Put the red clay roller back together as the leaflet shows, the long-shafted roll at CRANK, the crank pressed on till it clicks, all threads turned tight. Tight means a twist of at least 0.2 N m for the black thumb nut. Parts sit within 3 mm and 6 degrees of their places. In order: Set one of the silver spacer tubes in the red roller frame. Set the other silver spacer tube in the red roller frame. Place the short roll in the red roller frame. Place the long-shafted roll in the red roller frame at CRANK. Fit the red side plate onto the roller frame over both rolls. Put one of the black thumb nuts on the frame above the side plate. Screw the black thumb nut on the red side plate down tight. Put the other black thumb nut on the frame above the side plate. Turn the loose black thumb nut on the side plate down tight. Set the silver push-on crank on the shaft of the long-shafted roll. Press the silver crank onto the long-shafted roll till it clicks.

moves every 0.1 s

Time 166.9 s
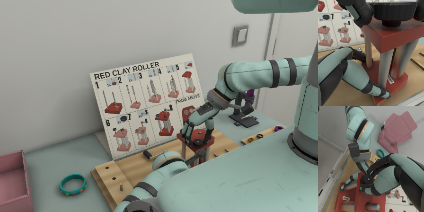C529 R526618410501600500405501468025t513521604i518560605m504558605e618565410 L521649418559574534552498415076t515506604i520419607m505416607e466623321

R498498499500509501500t500499500i500496500m500495500
R499499499501542500500i500496500m500495500
R500498498500552500500i500495500m500495500e509494495
R499498498500553500500t500502500i500499500m500499500
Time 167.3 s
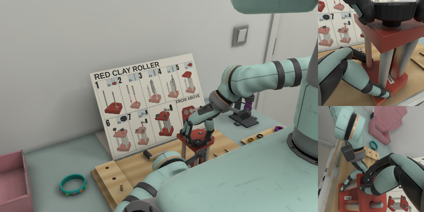C529 R526618409501600500401501510023t513520605i518556605m504555606e620563408 L521649418559574534552498415076t515506604i520419607m505416607e466623321

R499499499500554500500t500506499i500498499m500497498
R499499500501555500500t501510498i500496499m500496498
R499499500501554500500t501511497i500494498m500494497
R499498500501554500500t500505499i500497499m500497499
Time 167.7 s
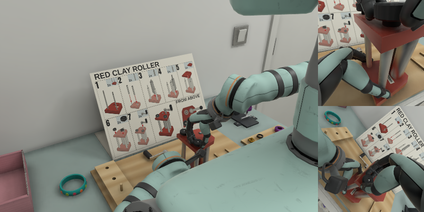C529 R525618410500600499440501580020t513523604i518555605m504556606e611567412 L521649418559574534552498415076t515506604i520419607m505416607e466623321

R500498500501554499500t500499500i500501500m500500501
R499498500502533498500t499497500i500502500m500501500
R499498499502489498500t499497500i500502500m500501500
R501498498500458499500t500497500i500503500m500502499
